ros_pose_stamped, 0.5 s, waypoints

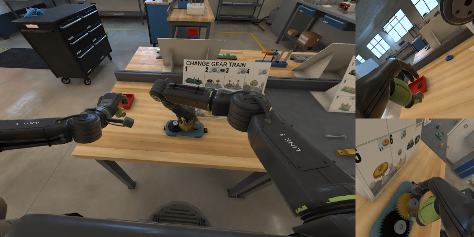R 503 -4 72, 1 0 -100, 5 -100 0, 27, tips 12 25 124, 24 67 125, 6 69 126, -10 42 56, -22 42 51. L 475 264 172, 50 4 -86, -86 -7 -50, 34, tips 15 -22 124, 23 -72 126, 6 -72 126, -10 -41 66, -21 -39 59. Base. Head 4 50. Camera 100 9 573, 64 4 -77, 7 -100 0
right_pose: {position: {x: 0.5029, y: -0.0040, z: 0.0723}, orientation: {x: -1.000, y: -0.025, z: -0.004, w: 0.002}}
right_gripper: {position: 0.0273}
right_thumb: {thumb_x: 0.0119, thumb_y: 0.0255, thumb_z: 0.1240}
right_index: {index_x: 0.0243, index_y: 0.0672, index_z: 0.1250}
right_middle: {middle_x: 0.0058, middle_y: 0.0685, middle_z: 0.1257}
right_ring: {ring_x: -0.0104, ring_y: 0.0421, ring_z: 0.0561}
right_little: {little_x: -0.0222, little_y: 0.0420, little_z: 0.0510}
left_pose: {position: {x: 0.4746, y: 0.2642, z: 0.1724}, orientation: {x: -0.710, y: 0.654, z: -0.177, w: 0.191}}
left_gripper: {position: 0.0344}
left_thumb: {thumb_x: 0.0150, thumb_y: -0.0222, thumb_z: 0.1244}
left_index: {index_x: 0.0234, index_y: -0.0717, index_z: 0.1258}
left_middle: {middle_x: 0.0061, middle_y: -0.0715, middle_z: 0.1256}
left_ring: {ring_x: -0.0098, ring_y: -0.0406, ring_z: 0.0663}
left_little: {little_x: -0.0215, little_y: -0.0391, little_z: 0.0594}
base: {forward: 0.0000, left: 0.0000, turn_left: 0.000}
head: {pan: 0.071, tilt: 0.873}

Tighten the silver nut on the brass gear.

right_pose: {position: {x: 0.5016, y: -0.0048, z: 0.0732}, orientation: {x: -0.850, y: -0.526, z: -0.003, w: 0.003}}
right_gripper: {position: 0.0336}
right_thumb: {thumb_x: 0.0149, thumb_y: 0.0225, thumb_z: 0.1240}
right_index: {index_x: 0.0234, index_y: 0.0704, index_z: 0.1250}
right_middle: {middle_x: 0.0063, middle_y: 0.0714, middle_z: 0.1258}
right_ring: {ring_x: -0.0103, ring_y: 0.0409, ring_z: 0.0625}
right_little: {little_x: -0.0215, little_y: 0.0394, little_z: 0.0590}
left_pose: {position: {x: 0.4747, y: 0.2637, z: 0.1726}, orientation: {x: -0.710, y: 0.654, z: -0.177, w: 0.191}}
left_gripper: {position: 0.0343}
left_thumb: {thumb_x: 0.0150, thumb_y: -0.0217, thumb_z: 0.1244}
left_middle: {middle_x: 0.0061, middle_y: -0.0723, middle_z: 0.1256}
left_ring: {ring_x: -0.0098, ring_y: -0.0406, ring_z: 0.0664}
left_little: {little_x: -0.0209, little_y: -0.0394, little_z: 0.0585}
base: {forward: -0.0001, left: -0.0001, turn_left: 0.000}
